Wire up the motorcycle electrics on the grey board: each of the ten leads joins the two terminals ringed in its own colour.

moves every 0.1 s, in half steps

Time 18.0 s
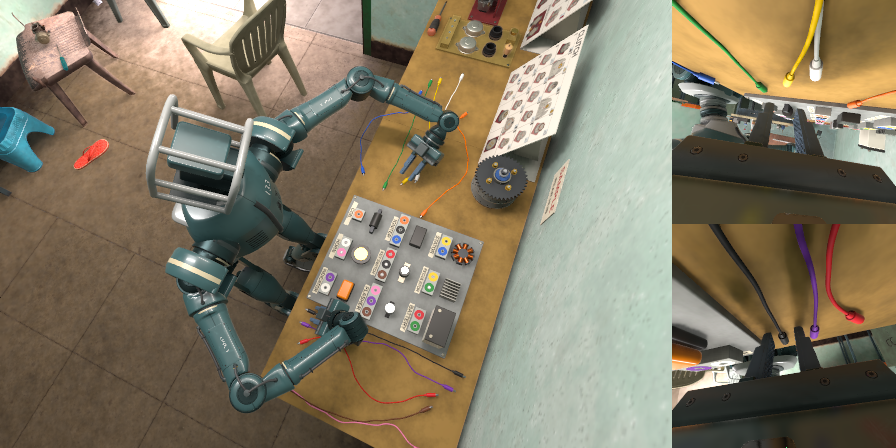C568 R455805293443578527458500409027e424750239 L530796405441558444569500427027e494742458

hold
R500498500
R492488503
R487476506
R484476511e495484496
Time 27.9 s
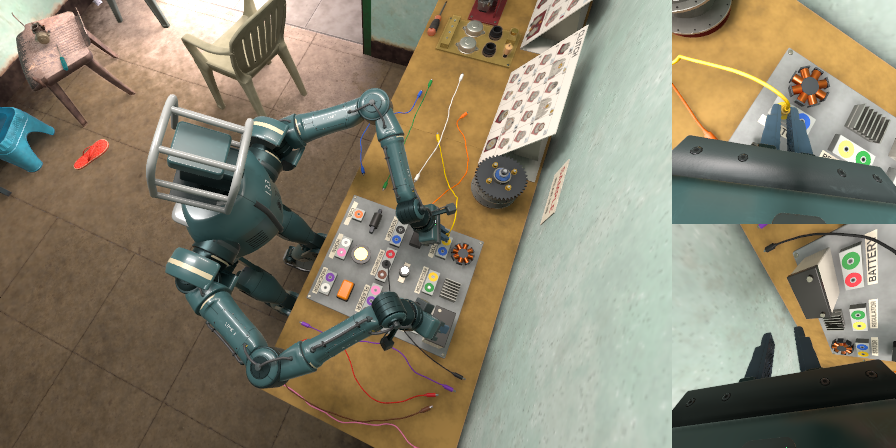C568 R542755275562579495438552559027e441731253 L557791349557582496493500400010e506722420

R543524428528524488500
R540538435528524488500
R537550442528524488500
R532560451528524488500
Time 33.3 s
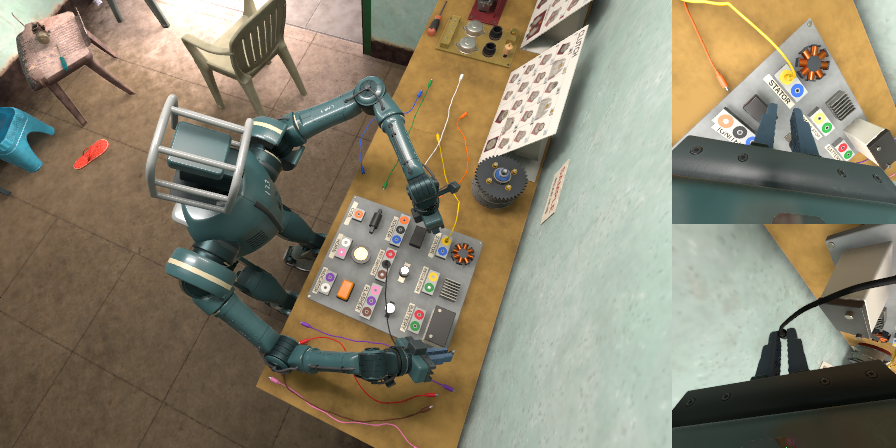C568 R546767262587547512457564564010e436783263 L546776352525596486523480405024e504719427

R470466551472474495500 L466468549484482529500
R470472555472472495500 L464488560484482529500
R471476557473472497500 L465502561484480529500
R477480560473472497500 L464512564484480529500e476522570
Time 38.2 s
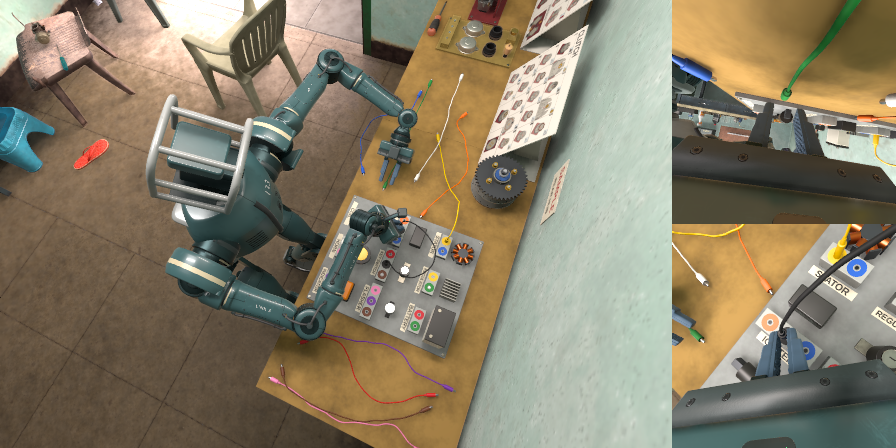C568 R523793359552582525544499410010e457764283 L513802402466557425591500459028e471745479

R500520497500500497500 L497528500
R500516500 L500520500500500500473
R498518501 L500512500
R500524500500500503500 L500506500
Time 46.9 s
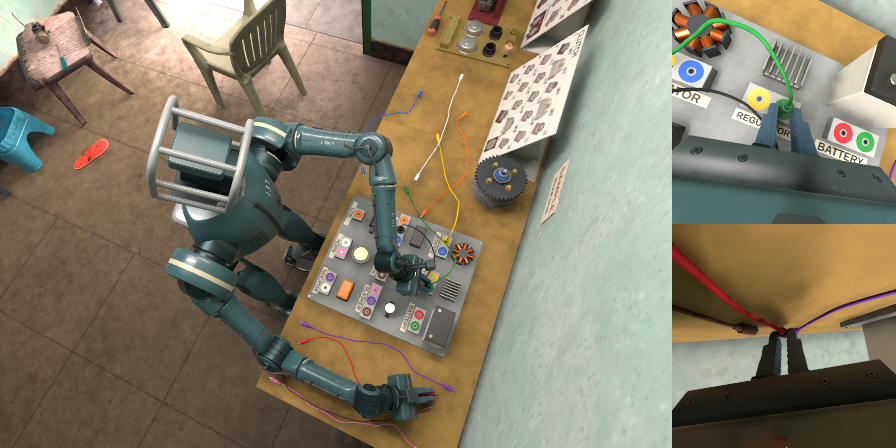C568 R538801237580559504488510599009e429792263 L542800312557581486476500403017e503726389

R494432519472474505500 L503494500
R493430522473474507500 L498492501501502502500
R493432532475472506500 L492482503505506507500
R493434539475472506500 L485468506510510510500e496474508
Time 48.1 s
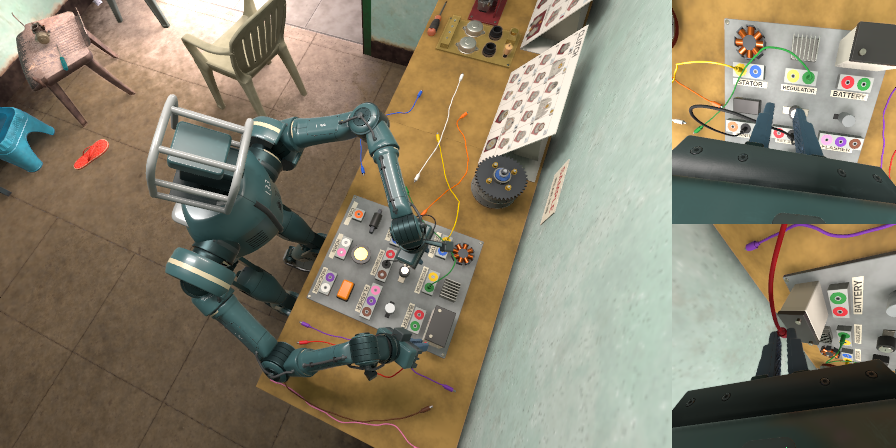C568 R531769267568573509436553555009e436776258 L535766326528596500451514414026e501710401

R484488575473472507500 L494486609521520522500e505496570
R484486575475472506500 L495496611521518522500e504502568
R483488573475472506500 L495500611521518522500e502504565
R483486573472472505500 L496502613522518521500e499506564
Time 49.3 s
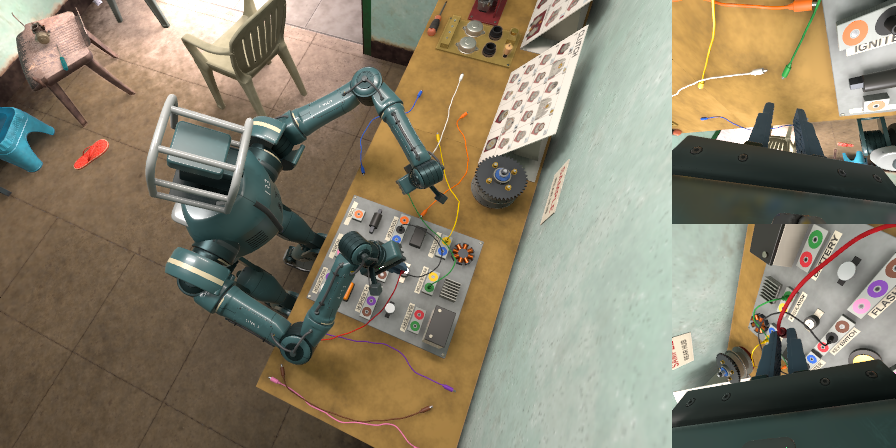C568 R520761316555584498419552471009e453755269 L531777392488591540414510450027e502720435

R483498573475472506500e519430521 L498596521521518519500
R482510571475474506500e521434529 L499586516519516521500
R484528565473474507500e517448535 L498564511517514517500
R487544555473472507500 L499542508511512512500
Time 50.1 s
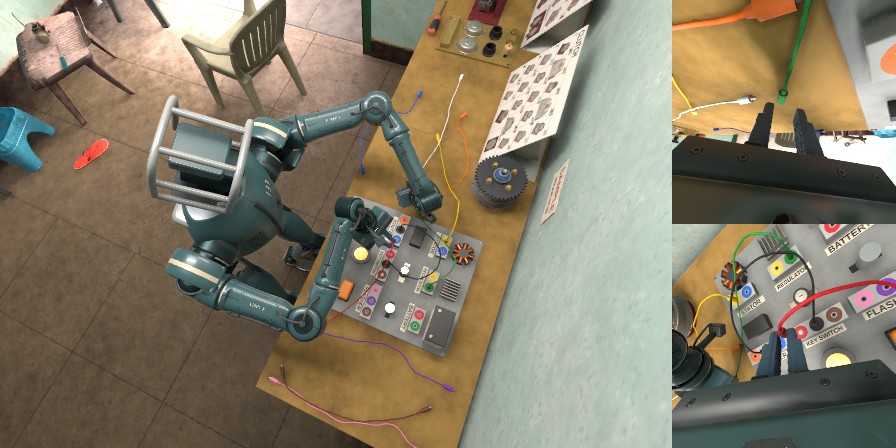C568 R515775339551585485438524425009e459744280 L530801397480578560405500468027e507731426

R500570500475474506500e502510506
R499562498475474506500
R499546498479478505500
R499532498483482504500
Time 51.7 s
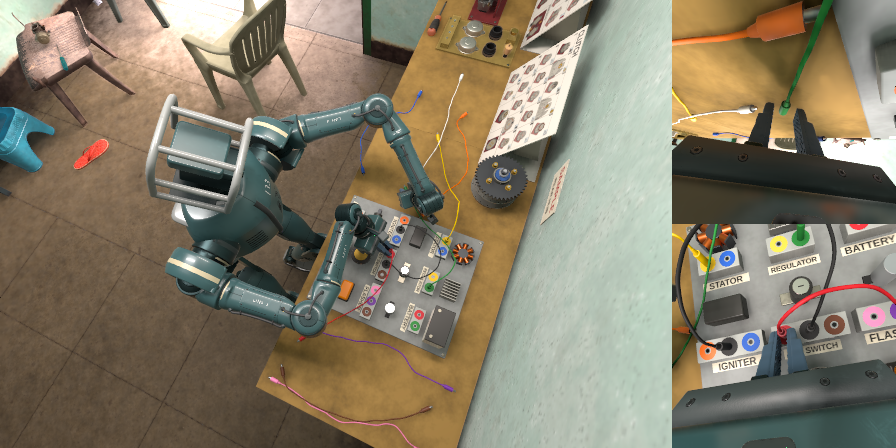C568 R514795339553581476460499409009e460748282 L531806397479578559406500467027e507733424

R500518500 L500512500
R500524500501500502500
R500534500502500506500
R500538500503500508500
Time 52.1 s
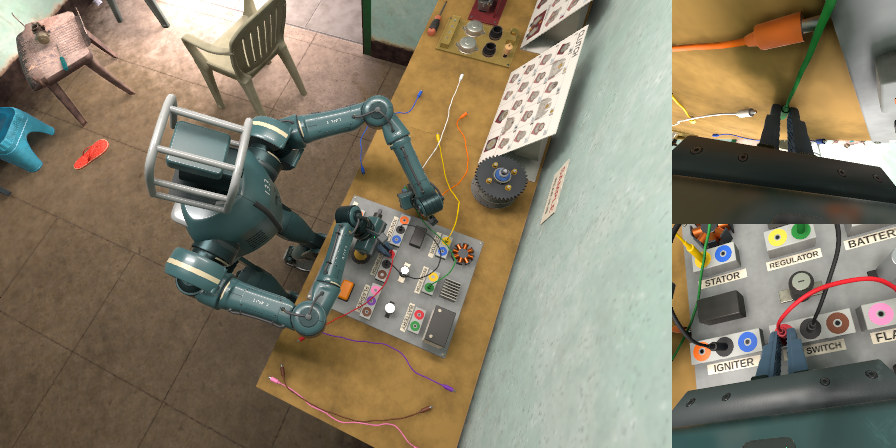C568 R514798339553581476459499409009e459750282 L531806397480578560406500467010e508734424

R497536500
hold
hold
R500524500502498506510
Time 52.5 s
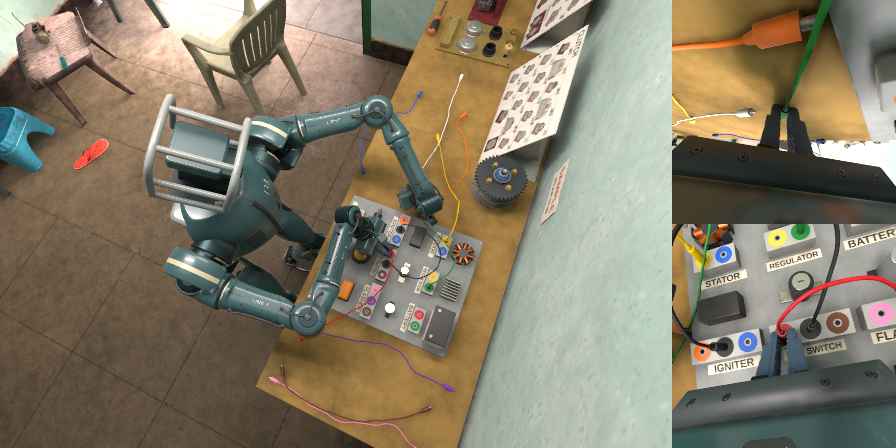C568 R514798339554581476459500409009e459750282 L531806397480578560406501467010e508734424

R500512500500498503508
R502502499498500501500
R504496499500500500500
R503494500
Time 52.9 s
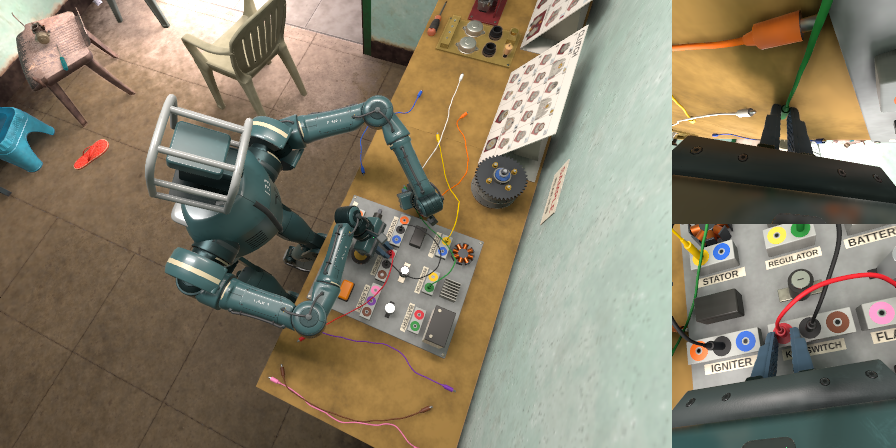C568 R514799339554581475460499408017e459751282 L531806397479578560406500467010e507734424

R500492500501500502500
R493484505500496510500
R483472507498490518500e502476499
R474448508497486524500e503460500
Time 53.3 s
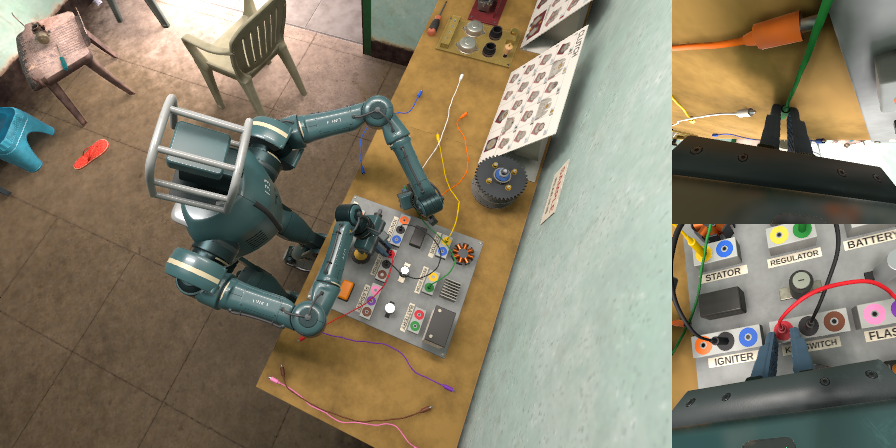C568 R512795340549584477463496407017e460748282 L531806397479577560406500467010e507734424

R470426506496484529500
R471408503497484534500e501432509
R472400495497482534500e493404505
R468402479497482534500e479394488
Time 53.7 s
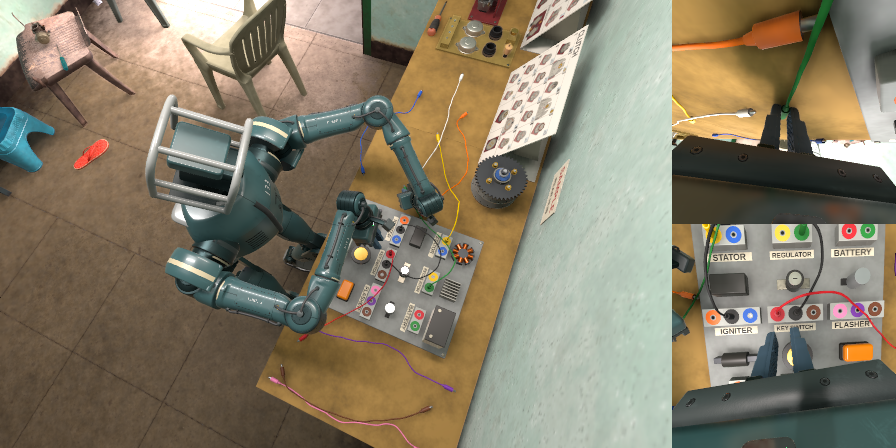C568 R506776340531593480477487403017e459733282 L531806397479578560406500467010e507734424

R460414457497484534510e466400473
R450442435499484533500e456418455
R439468420499484533500e451442441
R435490414497484534500e451464437
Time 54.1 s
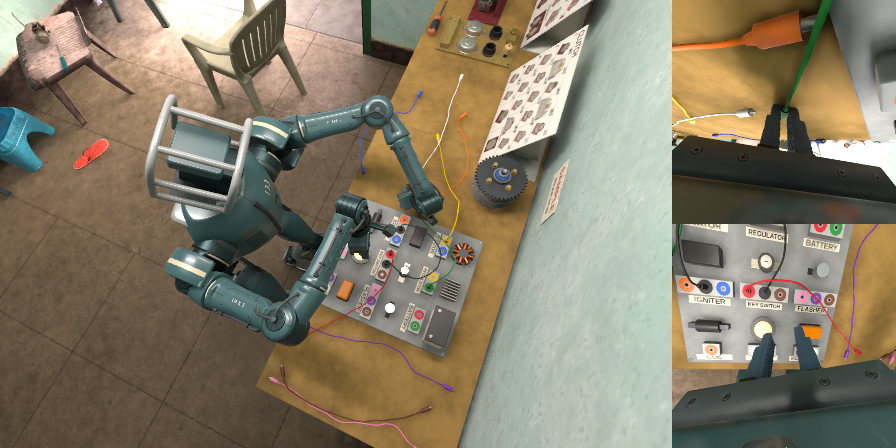C568 R497762329514597481491483402027e451715273 L531806397479578560406500467010e507734424

R432502411497482534500e447470439
R429512413497482534500e448478444
R427516417497484534500e449482448
R424520419495484535500e449482455
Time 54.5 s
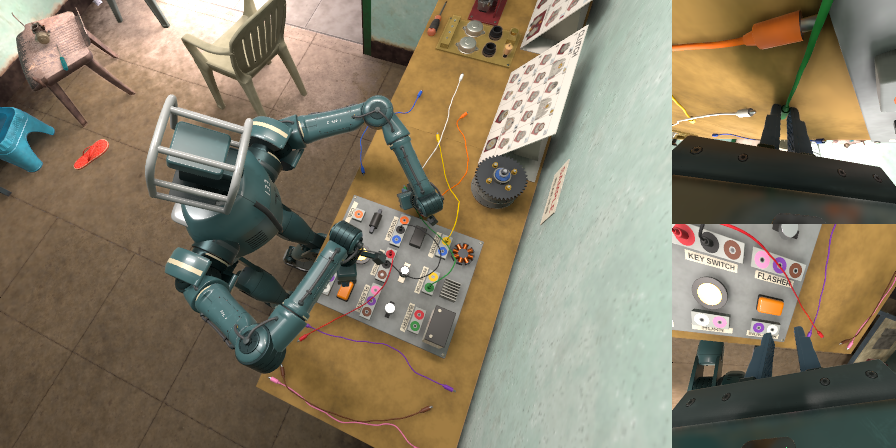C568 R479763308490597480511481402027e439710261 L531806397479578560406500467010e507734424

R423524422495482535500e449482462
R425532425497482534500e454490466
R428542429497484534500e460492472
R431556433497484534500e474508474
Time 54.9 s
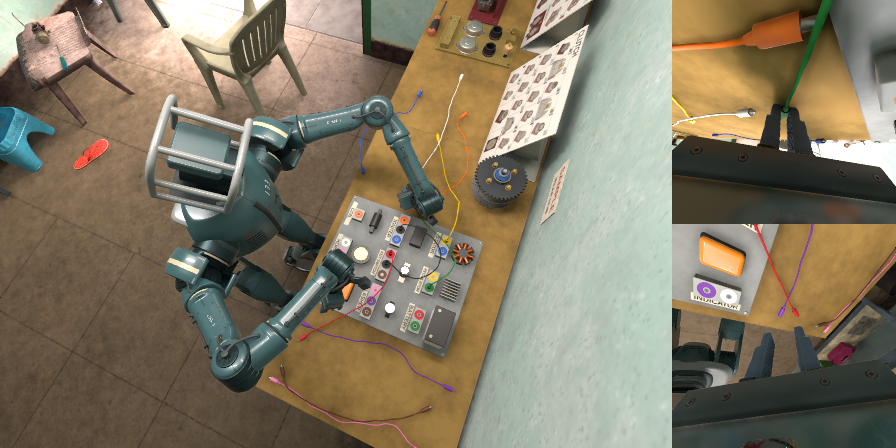C568 R463770292469592475528484406027e429707253 L531806397479578560406500467010e507734424

R437566442497482534500
R446580450497482534500
R456586458496482532500
R465584468496482532500
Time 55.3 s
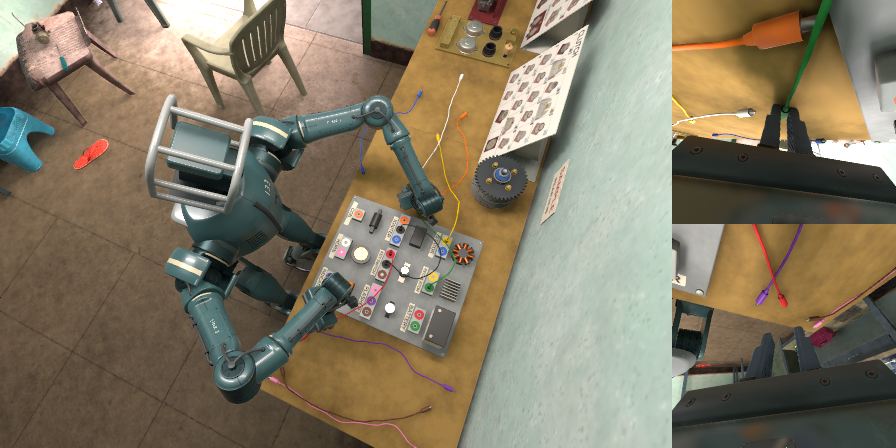C568 R452784282453583469542490410027e429716248 L531806397479578560406500467010e507734424

R473578475497484531500e535548507
R483560483497486527500
R490540490498488521500
R497520495
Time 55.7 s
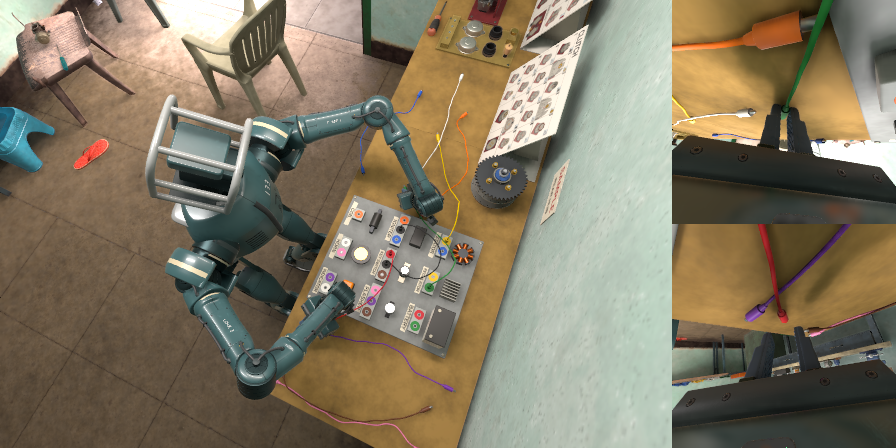C568 R446799277440570461554498416027e436725250 L531806397479577560406500467010e507734424

R500506497500498503500
hold
hold
R501500502
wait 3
R503500500
hold
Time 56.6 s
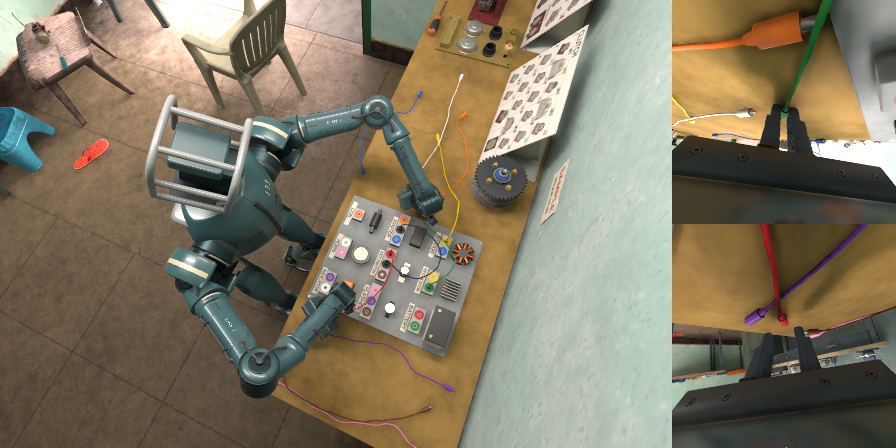C568 R446800276439568459555500417027e436725250 L531806397479578560406500467010e507734424

hold
hold
R500516497
R501530494
R501530494
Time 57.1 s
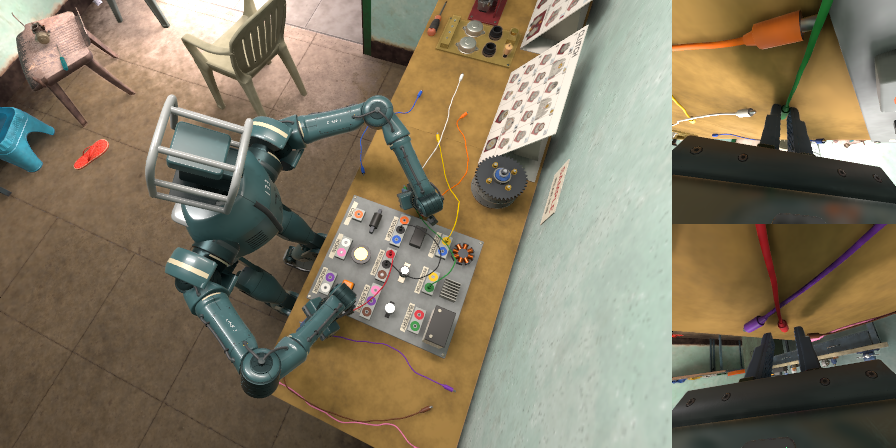C568 R446803276439568459555500417027e437727250 L531806397479578560406500467010e507734424

R502522499500502500500
R500512500
hold
R500506500502500499473
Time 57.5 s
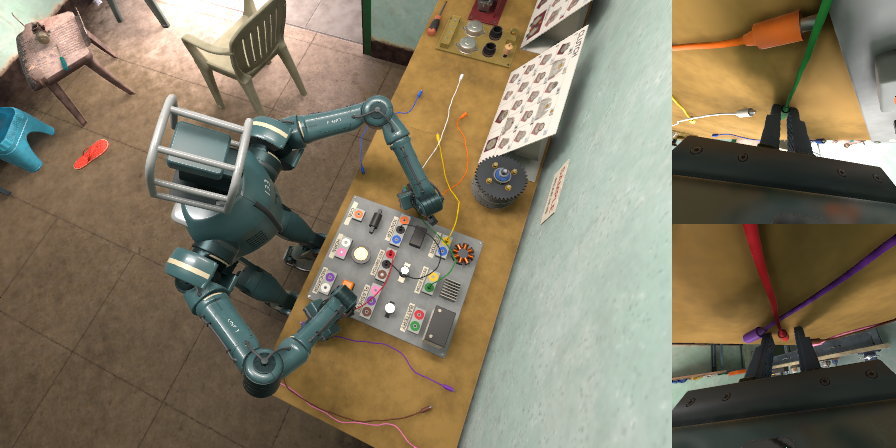C568 R446806275439568460555500416027e437729250 L531806397479578560406500467010e507734424

hold
hold
R504506495
hold
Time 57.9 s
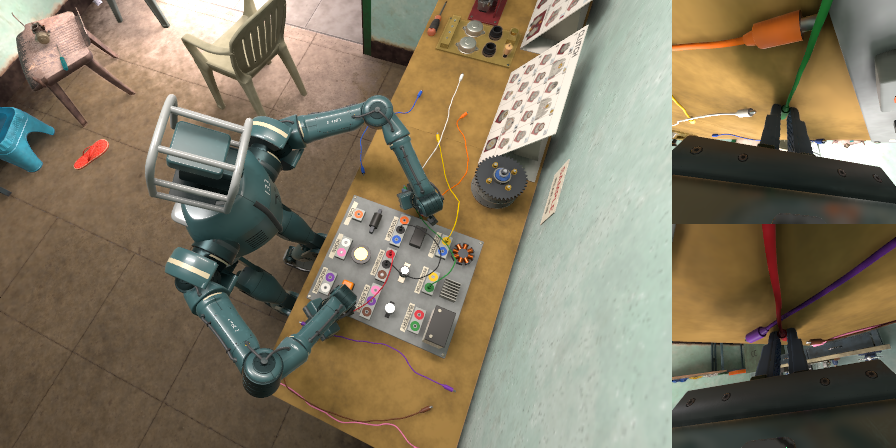C568 R446806276438568460555501416010e437729250 L531806397479578560406500467010e507734424

hold
hold
hold
R505494497500504490500
R510476498501508480500
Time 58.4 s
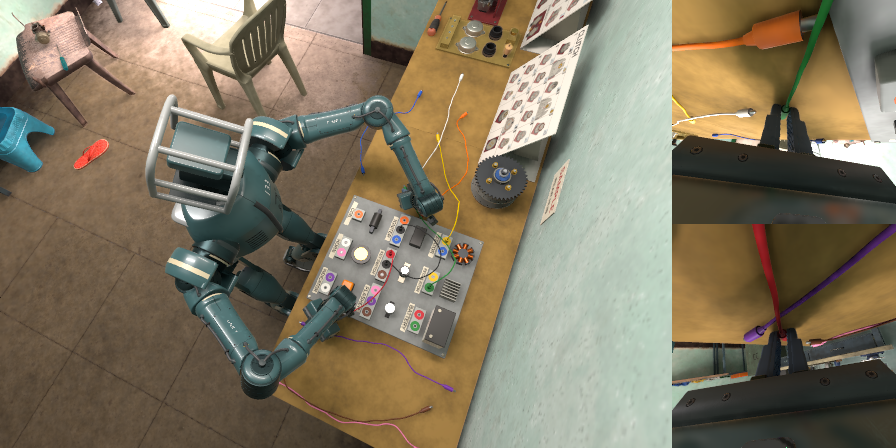C568 R446805276441571462553498415010e436728249 L531806397479577560406500467010e507734424

R513450501502512472500
R518430505501516467500e449444480
R529420507503518466500e449442487
R540416508503516466500
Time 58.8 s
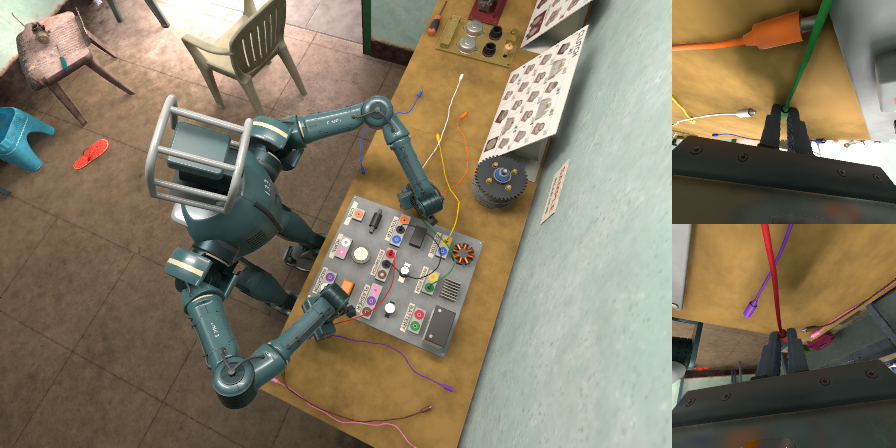C568 R451789277456585469541488409010e426718245 L531806397479578560406500467010e507734424

R554420511501516467500
R568432513501516467500
R581450514503516466500
R590462517502516464500
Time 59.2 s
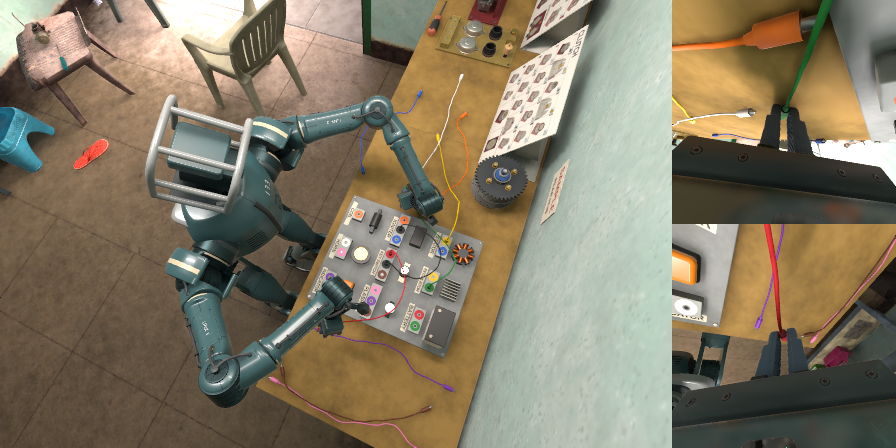C568 R467776280476594475525481405010e422711246 L531806397479578560406500467010e507734424

R596474518502516464500e521484522
R599484519502516464500e525488522
R600490518502516464500e528494522
R600494518505516465500e529498524
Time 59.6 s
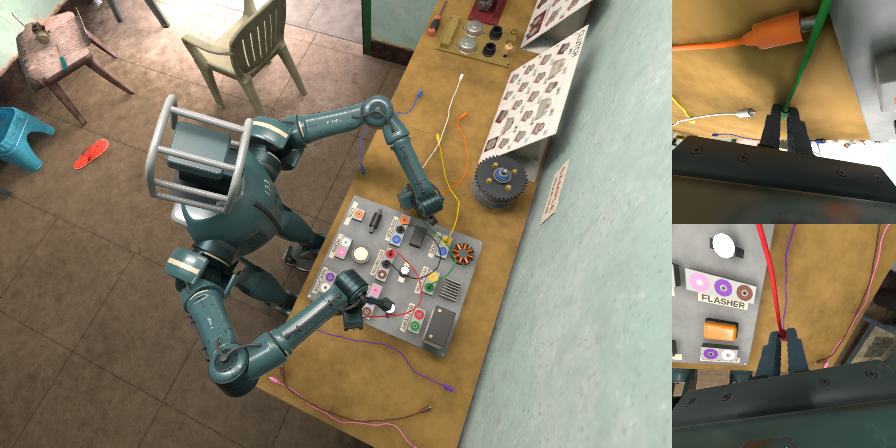C568 R488772284498598478508478403010e428708251 L531806397479578560406500467010e507734424

R600494518504516463500
R603492518502516464500
R601492519502516464500
R601494519504516463500
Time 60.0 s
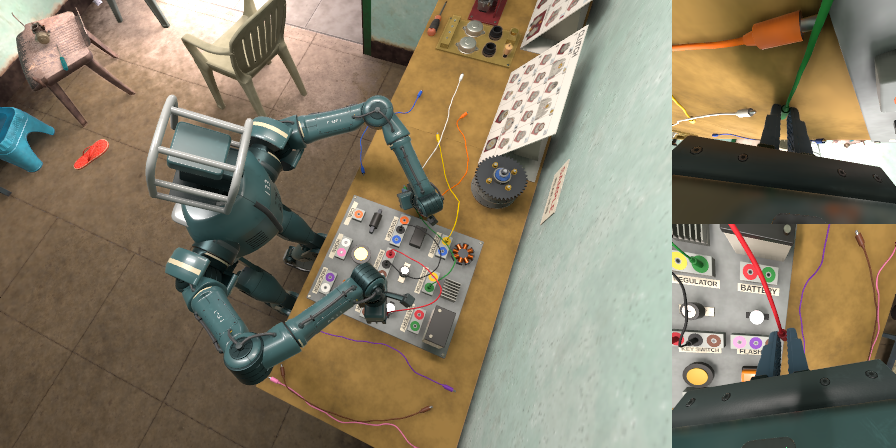C568 R509769288521596479490481402010e435709257 L531806397479578560406500467010e507734424

R600504518504516463500e535508529
R599520516502516464500e537514532
R588544514502518464500e534526525
R571568511502518464500e530536515
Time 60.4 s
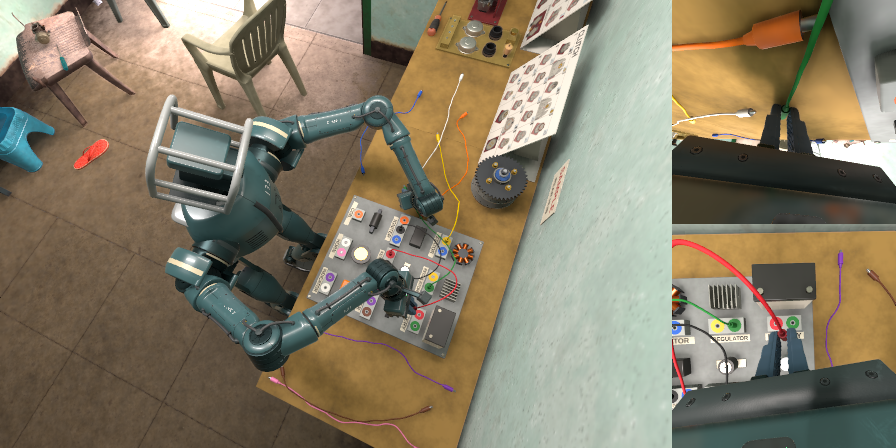C568 R529775291542588477473488404010e443713264 L531806397479578560406500467010e507734424

R546580507502516464500e521534505
R522582504502514464500
R508566501503514469500
R503546500503510476500
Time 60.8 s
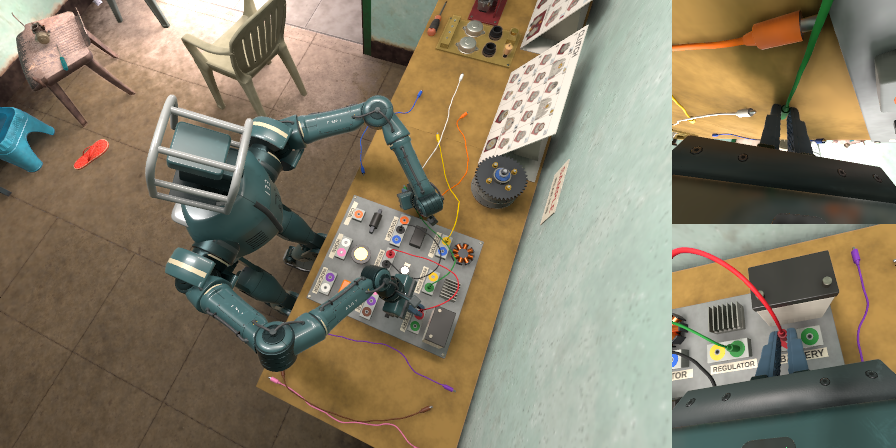C568 R534790292560576473461497408010e446720264 L531806397479577560406500467010e507734424

R500524500501506487500
hold
hold
R501502502
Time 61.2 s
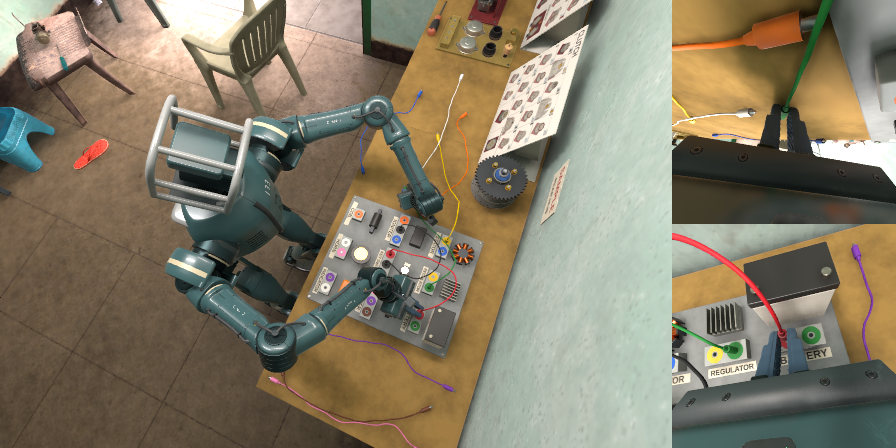C568 R534792292562573472460499409010e447721263 L531806397479578560406500467010e507734424

hold
hold
hold
hold
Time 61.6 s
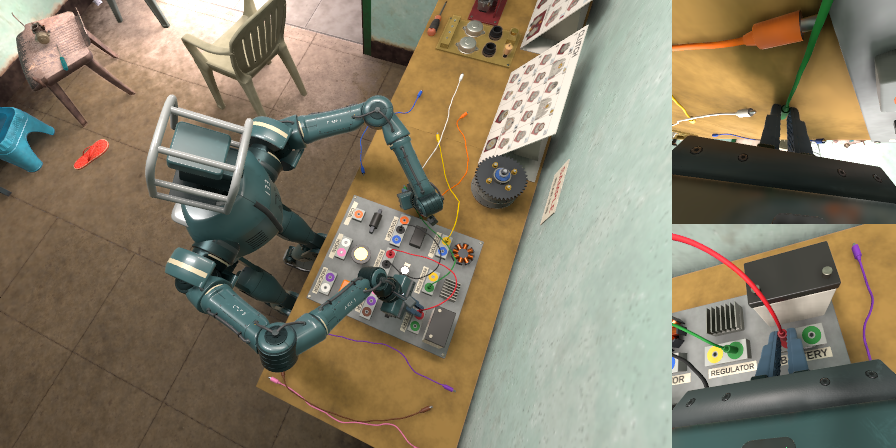C568 R534792292562573472460499409010e447722264 L531806397479578560406500467010e507734424

hold
hold
R499508498501500502500
R498516497502500503500
R498520497
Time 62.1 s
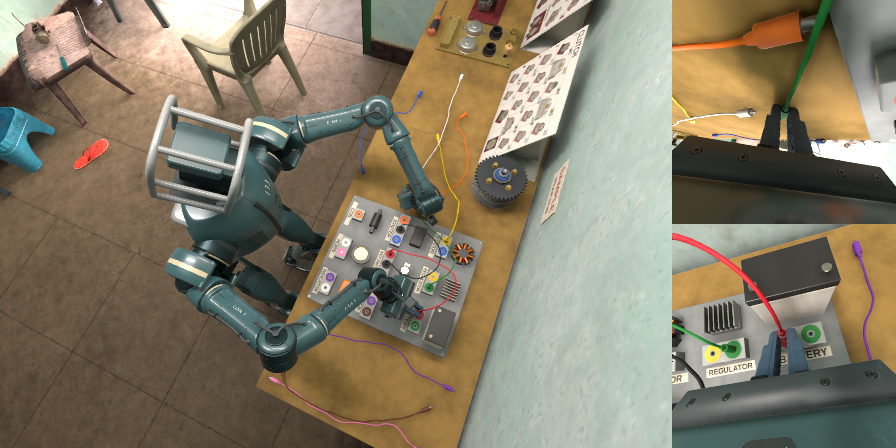C568 R533793291561574472460499408010e447722263 L531806397479578560406500467010e507734424

R500518497
R500522500501500502500
R501528502500500503500e507508507
R498542501502500506500e510514508
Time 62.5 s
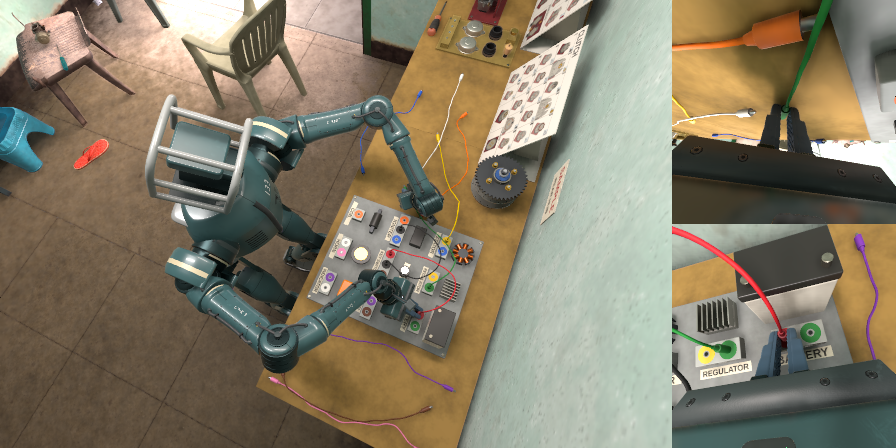C568 R534796291561574472460499409010e448724263 L531806397479578560406500467010e507734424

R498550501504500509500
R497546502
L503508500
hold
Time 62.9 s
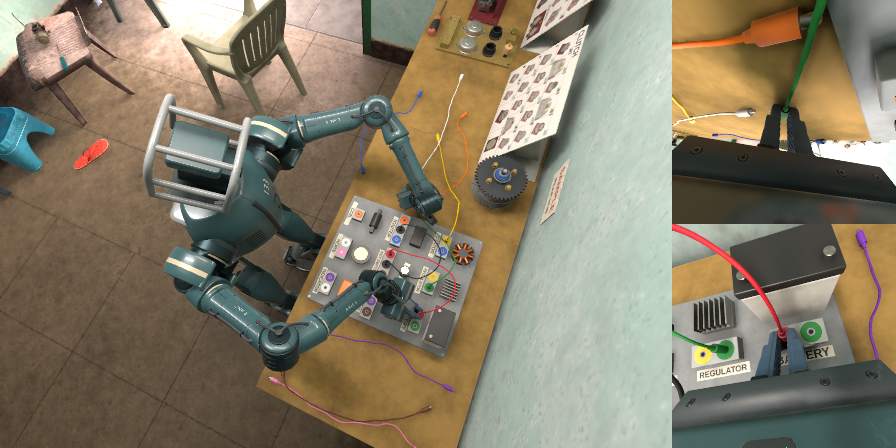C568 R534797291561574472459499409010e448725264 L531806397480578560406501467010e508734424

hold
R498528501501498504510 L503492498494496499500
R501512502498498501507 L504474495488492496500
R504498499 L501446492480490492500e488464538
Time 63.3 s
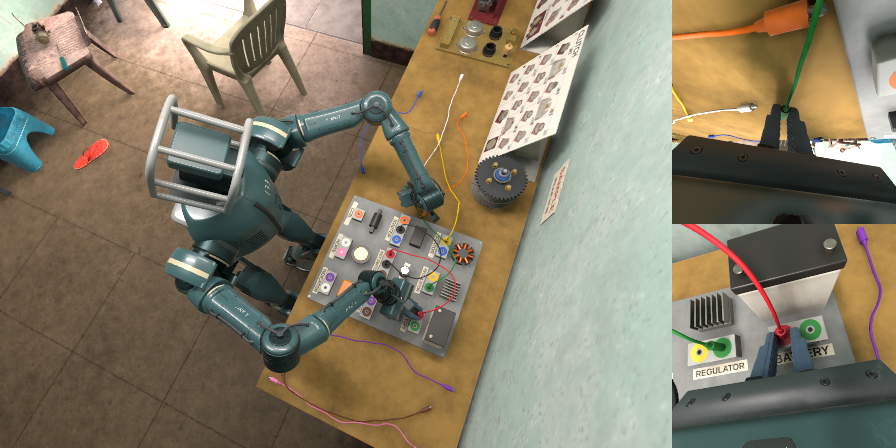C568 R533799291561574472460499408018e448725263 L531804397479581555407500464010e507733427

R506496501 L499426488477488492500e482458544
R504494499 L498408487476486490500e479456544
R498490501503500500500 L497400485476486490500e479458539
R489484505508504504500 L497398482478488489500e479460532
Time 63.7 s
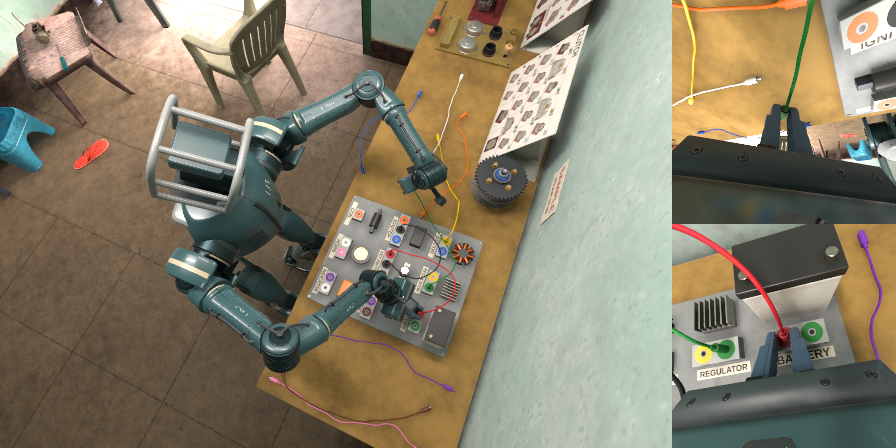C568 R533797291560575473460500409017e448725263 L531783394482592536411500455010e502723436

R478474511515508511500 L499400478478488489500e480464524
R466456514520512518500 L497406465478486489500e485466510
R458436517524514520500 L498416448479486488500e491468494
R455418517528514522500 L498432428479486488500e497472478
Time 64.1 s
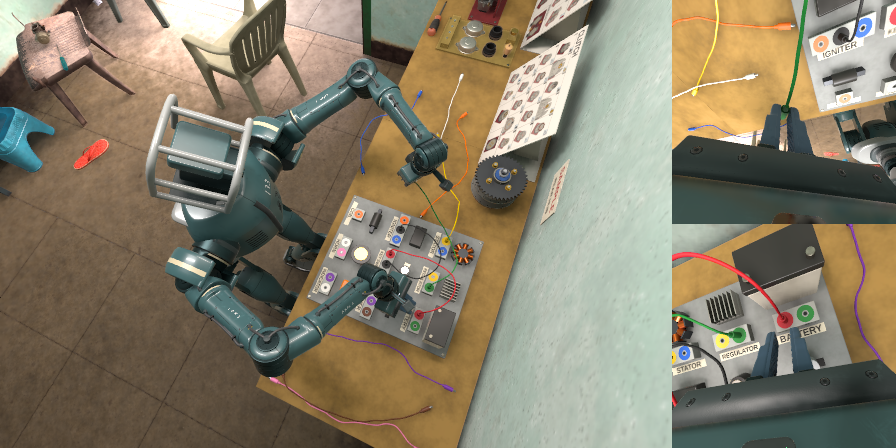C568 R526786295548586481451508413017e444719261 L531763384488597519416500446010e499716439

R455408512528514522500 L497450412479486488500e500476466
R457404498528516522500 L497472402480488485500e506482459
R456410482528516522510 L498488396480488485500e507488458
R446436457528514522500 L497496395480486485500e508492455
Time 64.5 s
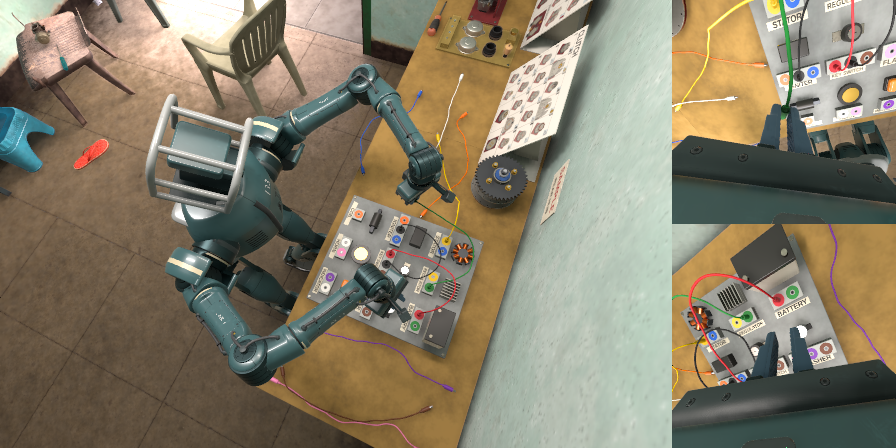C568 R516766293532595495440517422021e436712256 L530757363497600503422500438010e500711430

R432468438528514522500 L499500394479486483500e507494454
R421494433528516522500 L499500394479486483500e504492451
R416510439528516522500 L497500395480486482500e502492447
R412522444528514522500 L497502395480486482500e501492443
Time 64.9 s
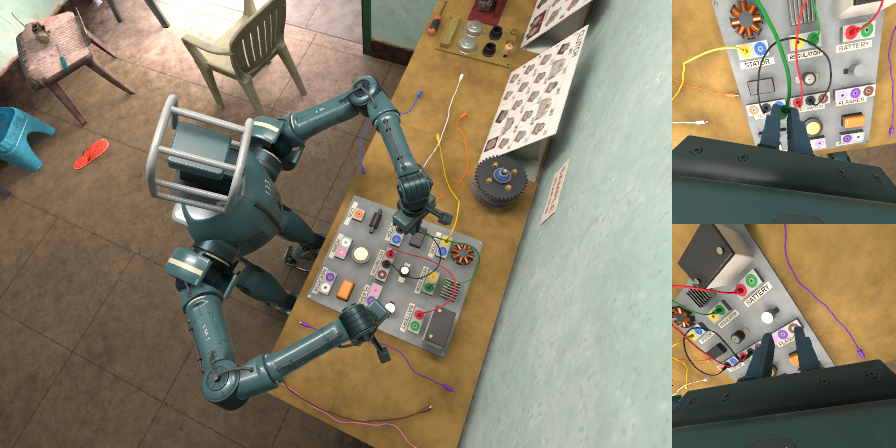C568 R499765279517598513428522434027e422715244 L530757340511599489429500430010e501710419

R410526448528514522500 L497502395480488482500e499492440
R407528455528516522500 L500500395482488481500
R407530458528516522500 L500500395482486481500
R407532458528514522500 L497500395482486481500
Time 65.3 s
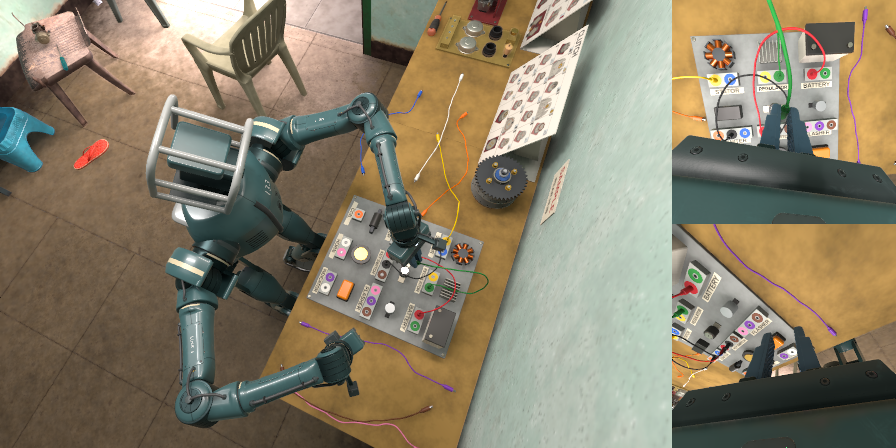C568 R479771269504594533418522447027e406724234 L530757317526594478436499423010e500708405

R407530458528514522500 L497502395483488480500e483494424
R405530459526514523500 L500510395485488479500e479498417
R408530460526514523500 L500522400485486479500e477508418
R409536461528514522500 L501546411485486479500e480518426
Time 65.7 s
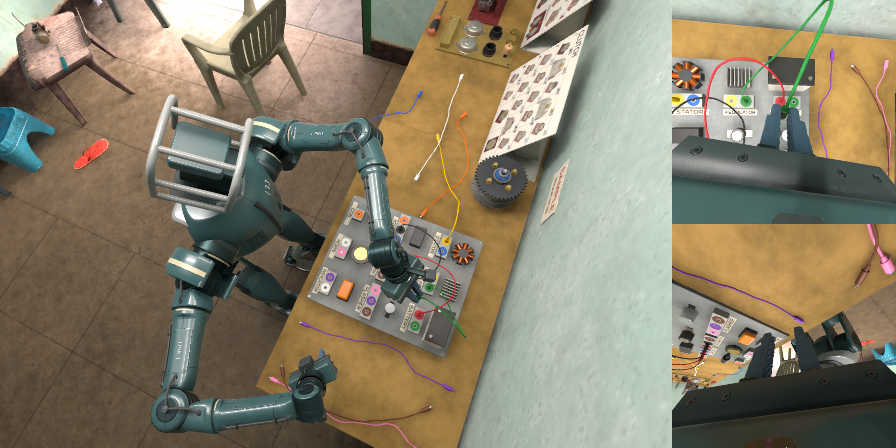C568 R458778260494586551410517461027e389732230 L529761294542586471444499417010e496709387

R411544464528514522500 L502566426485486479500
R414554468528514522500 L502586450486486476500
R423560474528514522500 L502598472486486476500
R435564480528514522500 L504598488487486478500
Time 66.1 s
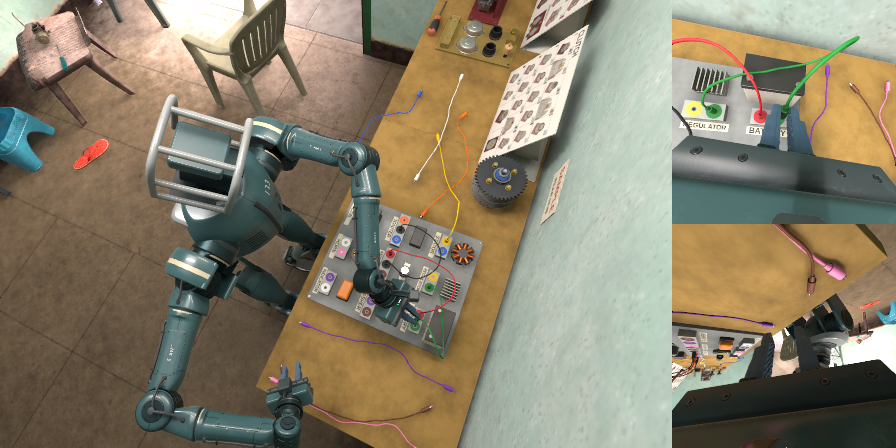C568 R440790254488571569404509474027e375740230 L529780284559574467453499412010e493715375

R449562487527514520500 L503586498488486479500e493532469
R464552494523512518500 L501566502491488480500e497534478
R478536496518510515500 L501542502493492483500e504538485
R492518499509506509500 L501520502
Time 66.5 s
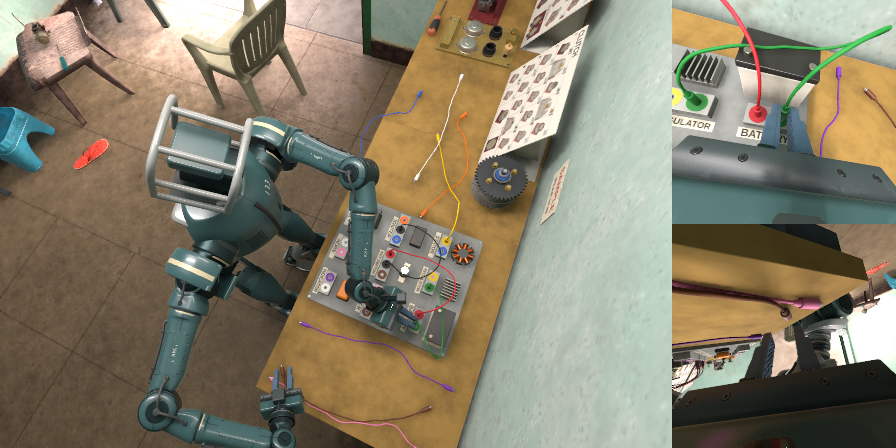C568 R433800252486558581401500483027e373743230 L529792284571563467459499409010e493723370

L501506502499498498500
L500500500
hold
R500502500500500500490 L500502500
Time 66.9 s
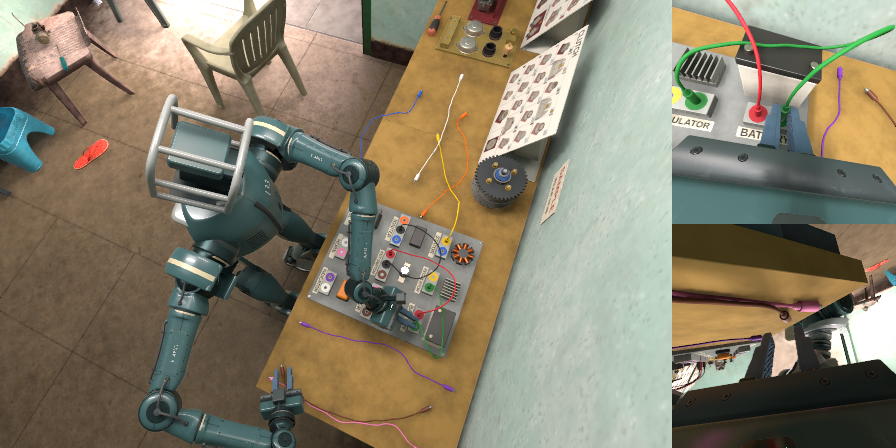C568 R433800252486558581401500484027e374743230 L529792284571563468459499409010e493724369

R494510499500504500500 L502508499500500497500
R489518498500508500500 L500516497e503522493
R492524499500506500500 L499518496500500497500e506528498
R497524500 L500516500e507526500
